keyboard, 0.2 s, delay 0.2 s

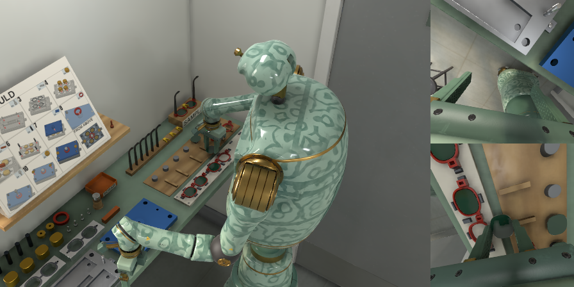R 2 1448 1610, -1 100 1, -80 -1 60, 38. L -239 1410 969, 0 100 0, 26 0 97, 110. Base. Camera 2321, 1 66 75, 100 -1 0

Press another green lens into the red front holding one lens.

R> d13 f5 s3 x7
